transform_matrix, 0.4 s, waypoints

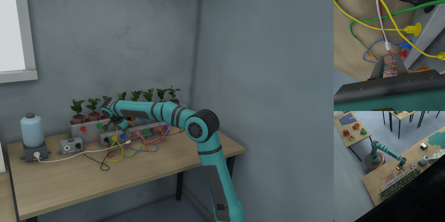R 833 80 95, 4 -50 -87, 100 9 0, 29. Camera -442 917 910, 69 -61 -40, -65 -76 5
matrix: -0.074 0.996 0.042 0.833 0.864 0.085 -0.497 0.080 -0.499 -0.001 -0.867 0.095; gripper: 0.029

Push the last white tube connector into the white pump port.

matrix: -0.073 0.996 0.043 0.833 0.845 0.085 -0.528 0.079 -0.530 -0.002 -0.848 0.082; gripper: 0.026
